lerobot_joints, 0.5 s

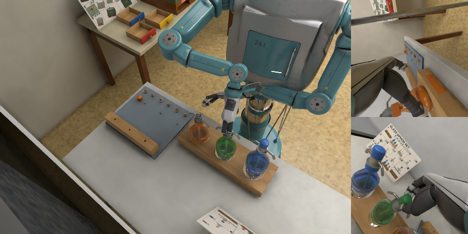R joints 78 24 -98 118 32 -86 94, 420 -31 1014, 3 0 -100, 99 10 3, 24, tips 15 26 124, 24 65 126, 6 65 125. L joints 29 6 -101 92 -36 -46 8, 268 -156 852, 80 -15 -57, 19 98 0, 96, tips 16 19 119, 21 -113 121, 4 -113 122. Torso joints 420. Base. Camera 970 132 1896, -46 -35 -82, -50 86 -9
{"right_j1.pos": 78.0, "right_j2.pos": 23.6, "right_j3.pos": -97.9, "right_j4.pos": 118.1, "right_j5.pos": 32.3, "right_j6.pos": -85.9, "right_j7.pos": 93.7, "right_grip.pos": 25, "right_thumb_x.pos": 14.8, "right_thumb_y.pos": 25.8, "right_thumb_z.pos": 124.4, "right_index_x.pos": 23.7, "right_index_y.pos": 64.8, "right_index_z.pos": 126.0, "right_middle_x.pos": 6.4, "right_middle_y.pos": 64.6, "right_middle_z.pos": 125.1, "left_j1.pos": 28.5, "left_j2.pos": 6.3, "left_j3.pos": -100.7, "left_j4.pos": 91.7, "left_j5.pos": -36.0, "left_j6.pos": -45.7, "left_j7.pos": 7.5, "left_grip.pos": 100, "left_thumb_x.pos": 15.5, "left_thumb_y.pos": 19.1, "left_thumb_z.pos": 119.3, "left_index_x.pos": 20.9, "left_index_y.pos": -112.7, "left_index_z.pos": 121.3, "left_middle_x.pos": 3.7, "left_middle_y.pos": -113.1, "left_middle_z.pos": 121.6, "t1.pos": 420.4, "forward.pos": 0.0, "left.pos": 0.0, "turn_left.pos": 0.0}

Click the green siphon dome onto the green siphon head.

{"right_j1.pos": 78.1, "right_j2.pos": 23.7, "right_j3.pos": -97.6, "right_j4.pos": 118.4, "right_j5.pos": 32.8, "right_j6.pos": -86.2, "right_j7.pos": 93.5, "right_grip.pos": 27, "right_thumb_x.pos": 15.1, "right_thumb_y.pos": 24.5, "right_thumb_z.pos": 124.4, "right_index_x.pos": 23.6, "right_index_y.pos": 67.0, "right_index_z.pos": 125.9, "right_middle_x.pos": 6.4, "right_middle_y.pos": 66.6, "right_middle_z.pos": 125.6, "left_j1.pos": 28.5, "left_j2.pos": 6.3, "left_j3.pos": -100.7, "left_j4.pos": 91.7, "left_j5.pos": -36.0, "left_j6.pos": -45.8, "left_j7.pos": 7.5, "left_grip.pos": 100, "left_thumb_x.pos": 15.4, "left_thumb_y.pos": 19.1, "left_thumb_z.pos": 119.3, "left_index_x.pos": 21.3, "left_index_y.pos": -116.0, "left_index_z.pos": 119.2, "left_middle_x.pos": 3.8, "left_middle_y.pos": -113.4, "left_middle_z.pos": 121.7, "t1.pos": 420.3, "forward.pos": -0.2, "left.pos": -0.2, "turn_left.pos": 0.0}
